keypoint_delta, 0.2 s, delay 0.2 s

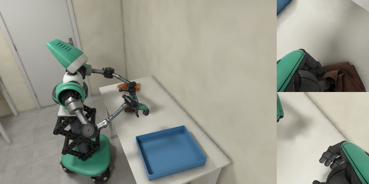R -7 963 1078, 0 100 0, 80 0 60, 41, tips 15 19 124, 21 74 125, 4 75 125, -12 75 121, -28 77 109. L -93 1065 1307, -11 91 39, -23 -41 88, 0, tips 15 -36 125, 22 -51 126, 3 -49 126, -12 -47 122, -28 -49 109. Base. Camera 1123, -2 57 82, 100 3 0

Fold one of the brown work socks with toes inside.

R500500500503500503496500498t500499500i500500500m500500500l500500500 L501513493501498502500499502t507454473i497526486m503514492r500500500l500499500 B500500500
